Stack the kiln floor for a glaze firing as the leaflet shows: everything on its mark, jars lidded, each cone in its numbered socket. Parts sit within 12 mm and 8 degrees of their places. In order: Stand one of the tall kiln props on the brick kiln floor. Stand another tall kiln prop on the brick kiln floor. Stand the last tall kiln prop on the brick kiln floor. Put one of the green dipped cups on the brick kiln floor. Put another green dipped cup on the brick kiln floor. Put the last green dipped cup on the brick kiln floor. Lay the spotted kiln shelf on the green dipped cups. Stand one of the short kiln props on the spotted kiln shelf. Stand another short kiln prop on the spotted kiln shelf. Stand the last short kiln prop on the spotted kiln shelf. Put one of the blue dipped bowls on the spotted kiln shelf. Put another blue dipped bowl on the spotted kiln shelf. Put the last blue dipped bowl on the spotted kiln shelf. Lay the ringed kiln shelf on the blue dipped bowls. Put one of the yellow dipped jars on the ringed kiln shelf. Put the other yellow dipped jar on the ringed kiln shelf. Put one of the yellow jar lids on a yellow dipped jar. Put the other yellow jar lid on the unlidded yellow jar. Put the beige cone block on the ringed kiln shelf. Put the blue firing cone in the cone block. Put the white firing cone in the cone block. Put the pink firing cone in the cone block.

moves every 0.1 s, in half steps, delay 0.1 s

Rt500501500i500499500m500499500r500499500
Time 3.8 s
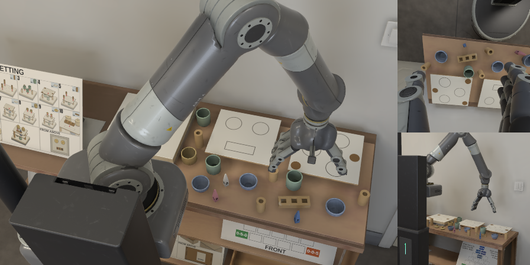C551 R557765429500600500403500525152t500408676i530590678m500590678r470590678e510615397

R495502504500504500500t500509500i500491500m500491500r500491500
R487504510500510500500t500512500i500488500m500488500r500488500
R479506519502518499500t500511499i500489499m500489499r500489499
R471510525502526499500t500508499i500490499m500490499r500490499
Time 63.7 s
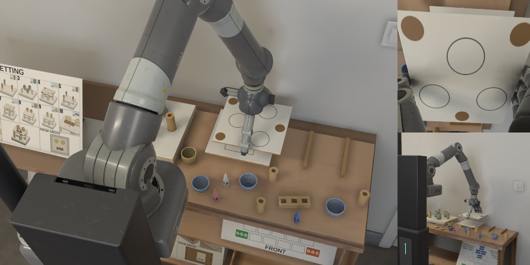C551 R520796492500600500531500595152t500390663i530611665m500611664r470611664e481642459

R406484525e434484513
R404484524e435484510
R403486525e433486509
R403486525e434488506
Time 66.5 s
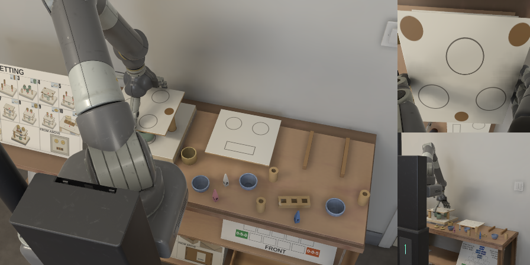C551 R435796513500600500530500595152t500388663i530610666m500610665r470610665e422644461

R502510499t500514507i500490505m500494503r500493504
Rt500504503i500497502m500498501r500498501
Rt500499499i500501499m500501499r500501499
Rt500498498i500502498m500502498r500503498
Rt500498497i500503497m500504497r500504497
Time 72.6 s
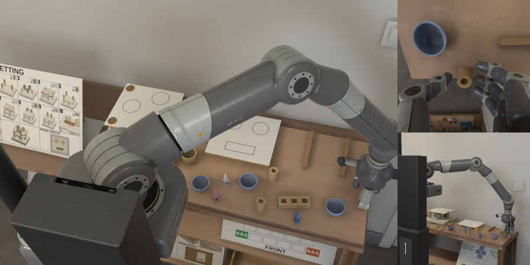C551 R605814432500600500538500593044t500465676i530532678m500532678r470533678e536675422

Rt500504500i500496500m500495500r500496500
Rt500512500i500489500m500488500r500488500
Rt500512500i500489500m500488500r500488500
Rt500502500i500499500m500499500r500499500
Rt500505498i500498499m500497499r500498499
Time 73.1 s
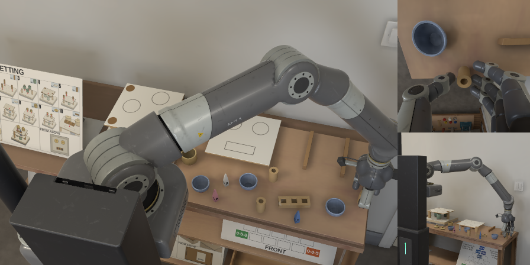C551 R605814432500600500538500593026t500474676i530523678m500523679r470523678e536675422

Rt500509497i500497499m500495498r500497499
R500496500t500513496i500493499m500492498r500493498
R498482501t500510497
R496464501m500490497r500496499
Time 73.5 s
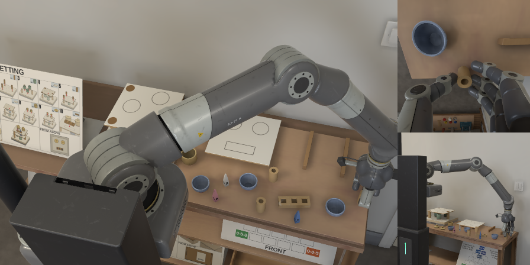C551 R605814432500600500538500593024t500478675i530520677m500525679r470520677e536674422

R483448508i500498500m500488497
R468438517r500498500
R447440533t500508498
R428450544i500499499
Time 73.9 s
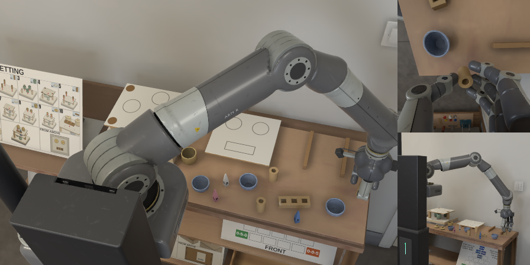C551 R601802435501600500538499593024t500478675i530517677m500525679r470517676e530660425

R415464551
R411474552i500499500m500487496r500499500e446448542
R409482553
R408484554
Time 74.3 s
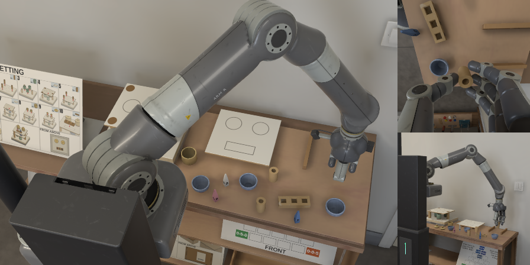C551 R582794446501600500538499593023t500478675i530517676m500525679r470516676e519647433

R408486554
R408486554
R408486554
R409486553
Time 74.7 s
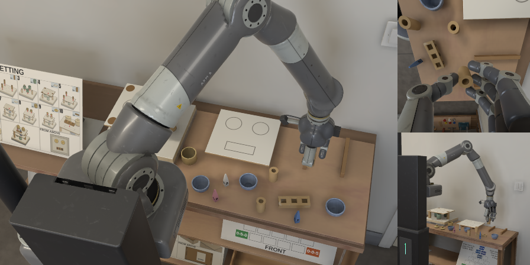C551 R561791458501600500538500593023t500478675i530516677m500525679r470516676e507639440

R409486553i500499500m500486496
R409486553
R408486554
R408486554e431484531
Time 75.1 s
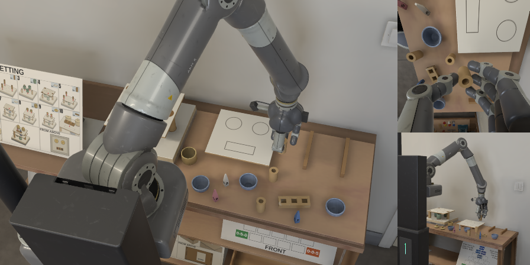C551 R541788469501600500538500593023t500478675i530516677m500525679r470516676e493634446

R409486553e429486530
R409486553e432486523
R409486553e432488520
R409486553e431492518
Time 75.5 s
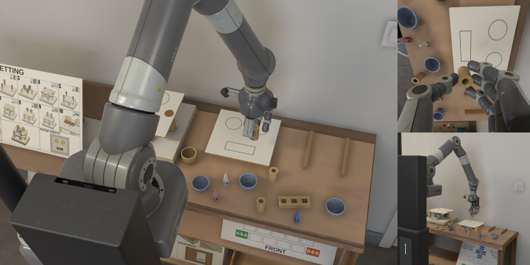C551 R520785481501600500538500593023t500478675i530515677m500525679r470516676e477631452

R408486554e429492517
R408486554e430494514
R409486553e430498511
R409486553e432500510
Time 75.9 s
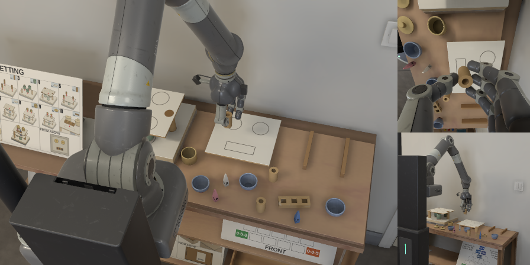C551 R500782493501600500538500593023t500478675i530515677m500525679r470516676e461629455

R409486553e433500509
R409486553e434504506
R409488553e435506505
R408486554e437508504
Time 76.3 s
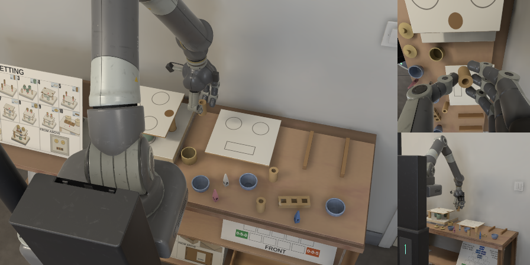C551 R479779504501600500538500593023t500478675i530515677m500525679r470516676e446630456

R408486554e438510502
R409486553e443512501
R409486553e444514500
R409486553e446518502
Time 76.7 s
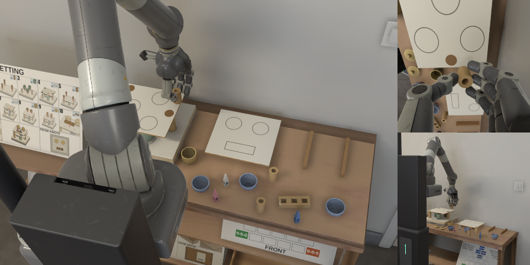C551 R459776516501600500538500593023t500478675i530515677m500525679r470516676e432633456

R409486553e448520502
R408486554t500507498m500485495e451524502
R409490553e455530504
R414494552501500502500e458534508
